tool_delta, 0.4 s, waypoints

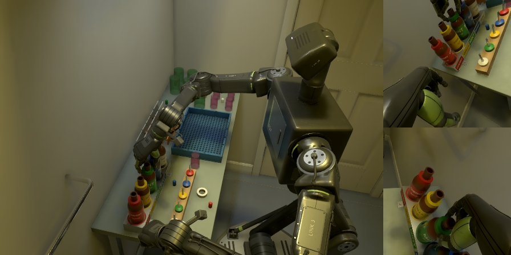R -144 869 805, 0 100 1, -88 0 -48, 21, tips 15 22 124, 15 70 125, 7 45 63, -10 43 56, -22 42 51. L -79 900 518, 1 100 0, 67 -1 -75, 41, tips 15 -8 124, 15 -85 125, 6 -44 75, -10 -40 66, -21 -39 59. Base. Camera 1021, 1 64 77, 100 -2 0

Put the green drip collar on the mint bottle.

R500500505500500500485t501512498i502488498m500500500r500500500l501499501 L500500500500500500499t500500500i500500500m500500500r500501500l500500500 B500500500
